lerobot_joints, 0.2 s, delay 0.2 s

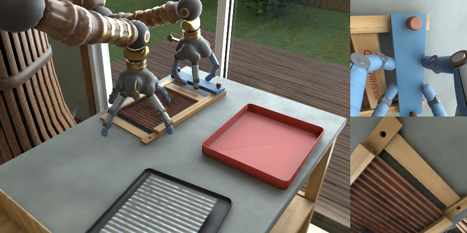R joints 61 74 -130 122 53 -69 -71, 445 -248 15, -1 -1 -100, -83 56 0, 195, tips 0 -137 159, 138 0 162, 0 138 162, -136 0 163. L joints -44 18 19 94 -17 -109 -60, 609 0 46, 10 15 -98, -17 98 13, 64, tips 0 44 178, 42 -3 177, 3 -40 177, -45 5 177. Torso joints 469. Base. Camera 689 -1189 638, -11 84 -54, 99 13 0
{"right_j1.pos": 60.6, "right_j2.pos": 73.8, "right_j3.pos": -129.8, "right_j4.pos": 121.8, "right_j5.pos": 52.9, "right_j6.pos": -69.0, "right_j7.pos": -71.1, "right_grip.pos": 100, "right_thumb_x.pos": 0.0, "right_thumb_y.pos": -136.6, "right_thumb_z.pos": 158.7, "right_index_x.pos": 138.1, "right_index_y.pos": -0.1, "right_index_z.pos": 161.7, "right_middle_x.pos": 0.1, "right_middle_y.pos": 137.8, "right_middle_z.pos": 161.7, "right_ring_x.pos": -135.8, "right_ring_y.pos": -0.2, "right_ring_z.pos": 162.6, "left_j1.pos": -44.5, "left_j2.pos": 18.3, "left_j3.pos": 19.2, "left_j4.pos": 93.8, "left_j5.pos": -17.0, "left_j6.pos": -109.1, "left_j7.pos": -60.3, "left_grip.pos": 33, "left_thumb_x.pos": 0.0, "left_thumb_y.pos": 43.9, "left_thumb_z.pos": 177.7, "left_index_x.pos": 41.6, "left_index_y.pos": -2.8, "left_index_z.pos": 177.2, "left_middle_x.pos": 2.8, "left_middle_y.pos": -39.9, "left_middle_z.pos": 176.6, "left_ring_x.pos": -44.9, "left_ring_y.pos": 5.0, "left_ring_z.pos": 177.2, "t1.pos": 469.1, "forward.pos": 0.0, "left.pos": 0.0, "turn_left.pos": 0.0}

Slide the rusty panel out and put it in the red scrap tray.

{"right_j1.pos": 54.0, "right_j2.pos": 72.1, "right_j3.pos": -127.1, "right_j4.pos": 117.5, "right_j5.pos": 56.5, "right_j6.pos": -73.2, "right_j7.pos": -69.7, "right_grip.pos": 100, "right_thumb_x.pos": 0.0, "right_thumb_y.pos": -136.3, "right_thumb_z.pos": 159.3, "right_index_x.pos": 138.0, "right_index_y.pos": -0.1, "right_index_z.pos": 161.8, "right_middle_x.pos": 0.1, "right_middle_y.pos": 138.4, "right_middle_z.pos": 161.3, "right_ring_x.pos": -136.4, "right_ring_y.pos": 0.3, "right_ring_z.pos": 162.9, "left_j1.pos": -44.3, "left_j2.pos": 18.2, "left_j3.pos": 19.6, "left_j4.pos": 93.5, "left_j5.pos": -16.1, "left_j6.pos": -108.7, "left_j7.pos": -60.2, "left_grip.pos": 25, "left_thumb_x.pos": 0.0, "left_thumb_y.pos": 35.5, "left_thumb_z.pos": 174.5, "left_index_x.pos": 31.6, "left_index_y.pos": 6.0, "left_index_z.pos": 174.2, "left_middle_x.pos": -3.8, "left_middle_y.pos": -31.0, "left_middle_z.pos": 173.6, "left_ring_x.pos": -33.8, "left_ring_y.pos": -0.6, "left_ring_z.pos": 173.9, "t1.pos": 467.9, "forward.pos": 0.0, "left.pos": 0.0, "turn_left.pos": 0.0}
